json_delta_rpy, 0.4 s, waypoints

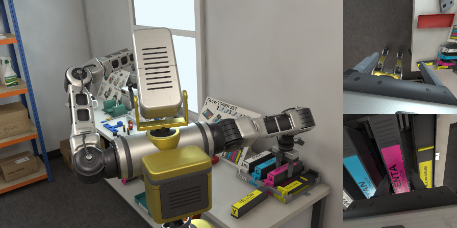R 281 -639 66, 0 0 -100, -96 -27 0, 52. L 399 -51 471, 0 0 -100, 0 -100 0, 110. Base. Camera -825 251 901, 89 -29 -36, -33 -94 -6

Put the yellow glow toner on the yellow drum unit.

{"right": {"position": {"x": -0.5, "y": 0.8, "z": 39.6}, "rotation": {"roll": 0.0, "pitch": 0.1, "yaw": -0.5}}, "left": {"position": {"x": -0.1, "y": 0.2, "z": 0.3}}}
